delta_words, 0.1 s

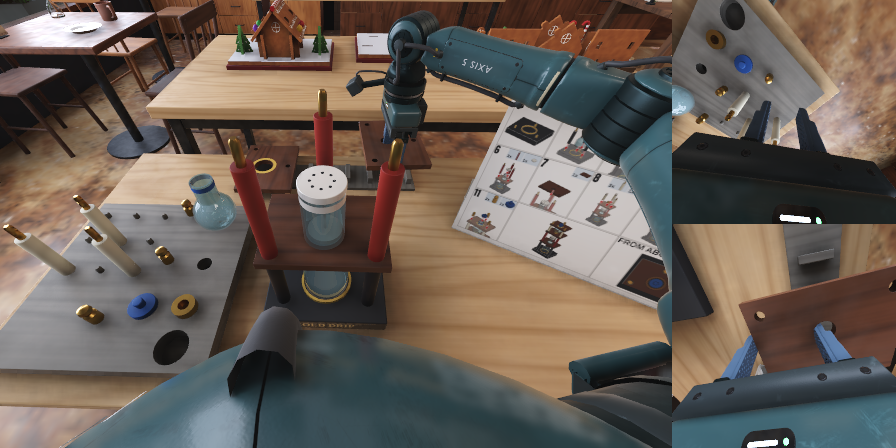R 115 337 481, -1 100 0, -4 0 100, 74. L -410 250 150, -1 100 1, -86 0 -50, 36. Base. Head -11 49. Camera 1176, 0 76 65, 100 0 0

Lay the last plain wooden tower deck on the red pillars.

R left 8 up 51 near 21 ccw 6 close 8 L right 0 B500500500
